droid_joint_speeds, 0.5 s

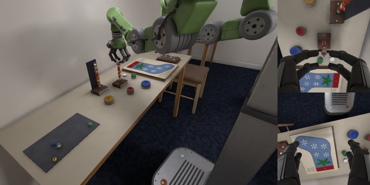R joints 8 -28 88 58 105 165 7, 451 -248 206, 0 0 -100, 0 100 0, 126, tips 18 -74 147, 18 74 147, -18 74 147, -18 -74 147. L joints -19 31 31 46 128 137 -23, 605 17 155, 0 0 -100, 99 16 0, 23, tips 18 20 130, 18 -19 130, -18 -20 131, -18 19 130. Torso joints 739. Base. Camera -62 567 495, 57 -61 -55, -74 -67 -2

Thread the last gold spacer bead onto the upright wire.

[0.00, 0.00, 0.00, 0.00, 0.00, 0.00, 0.00, 0.00, 0.000, 0.000, 0.000, 0.000, 0.000, 0.000, 0.000, 0.000, 0.000, 0.000, 0.000, 0.000, 0.17, -0.61, 0.69, 0.13, -0.34, 0.44, -0.67, 0.82, 0.000, 0.000, 0.000, 0.000, 0.000, 0.000, 0.000, 0.000, 0.000, 0.000, 0.000, 0.000, 0.000, 0.000, 0.000, 0.000]
